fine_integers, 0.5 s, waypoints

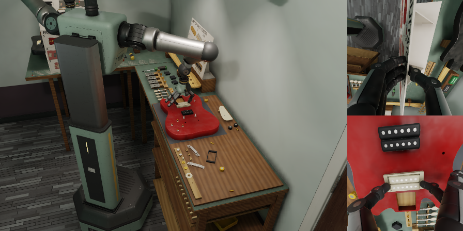R 308 -407 75, 0 0 -100, -57 82 0, 63, tips 0 -41 140, 23 98 133, 0 39 142, -23 102 129. L 434 414 401, 5 5 -100, 72 69 7, 0, tips 0 9 144, 23 -6 146, 0 -6 146, -23 -6 146. Base. Camera -1223 -852 1122, 77 25 -59, 33 -94 2
30799,-40672,7508,-9457,29939,70,6298,0,-4139,13968,2303,9830,13293,0,3930,14151,-2303,10231,12947,43377,41412,40058,12110,28642,1064,0,0,908,14385,2303,-617,14584,0,-619,14576,-2303,-606,14567,0,0,0

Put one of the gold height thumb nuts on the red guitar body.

30681,-40809,11770,-9399,29961,193,6295,0,-4105,13997,2303,10279,12852,0,3906,14076,-2303,10297,12903,43297,41357,40255,12108,28632,1103,0,0,-1188,13195,2303,847,13823,0,780,13878,-2303,806,13855,17,-4,-1
